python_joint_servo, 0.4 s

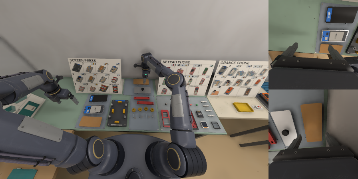R joints -4 74 35 36 -53 85 -63, 664 -70 54, 0 0 -100, 100 0 0, 84. L joints 18 6 -17 103 -17 61 -28, 335 456 143, 0 0 -100, 0 -100 0, 110. Torso joints 481. Base. Camera 49 4 664, 62 2 -79, 3 -100 0
right.servo_j([-0.073, 1.289, 0.603, 0.621, -0.917, 1.484, -1.104])
right.gripper.move(0.084)
left.servo_j([0.321, 0.103, -0.294, 1.799, -0.294, 1.057, -0.489])
left.gripper.move(0.110)
torso.move(0.481)
base.move(0.000, 0.000, 0.000)

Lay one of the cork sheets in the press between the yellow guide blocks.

right.servo_j([-0.069, 1.298, 0.601, 0.617, -0.918, 1.473, -1.104])
